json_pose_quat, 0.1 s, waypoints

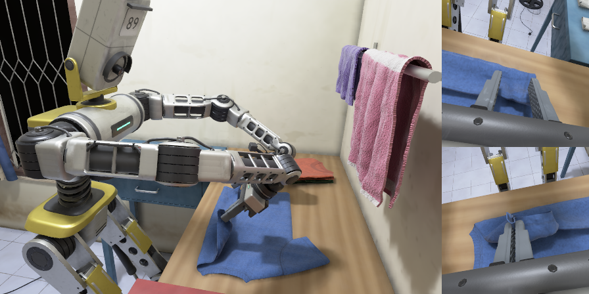R 414 -46 98, -70 -3 -72, -4 100 0, 3. L 399 228 61, -79 -3 -61, -4 100 0, 40. Base. Camera 532 -734 563, -18 92 -36, 98 20 1
{"right": {"position": [0.414, -0.046, 0.098], "rotation": [0.376, 0.016, -0.926, 0.009], "gripper": 0.003}, "left": {"position": [0.399, 0.228, 0.061], "rotation": [0.443, 0.016, -0.896, 0.010], "gripper": 0.040}, "base": [0.000, 0.000, 0.000]}

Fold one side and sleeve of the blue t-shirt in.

{"right": {"position": [0.414, -0.046, 0.099], "rotation": [0.374, 0.016, -0.927, 0.010], "gripper": 0.001}, "left": {"position": [0.410, 0.228, 0.077], "rotation": [0.395, 0.016, -0.919, 0.011]}}
